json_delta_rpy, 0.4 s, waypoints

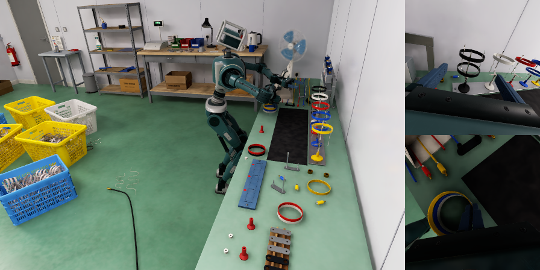R 399 -90 45, 33 38 -87, 76 -65 1, 4. L 569 -65 210, 83 -54 -10, -54 -84 1, 110. Base. Camera 24 -2114 887, -10 88 -47, 99 8 -6

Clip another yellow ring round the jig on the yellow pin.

{"right": {"position": {"x": -10.8, "y": 2.2, "z": 59.7}, "rotation": {"roll": 0.0, "pitch": -0.1, "yaw": -0.2}, "grip": 0.00}, "left": {"position": {"x": 0.1, "y": -0.3, "z": 0.0}, "rotation": {"roll": 0.0, "pitch": 0.0, "yaw": 0.1}}, "base": {"forward": -0.1, "left": -0.1, "turn_left": 0.0}}
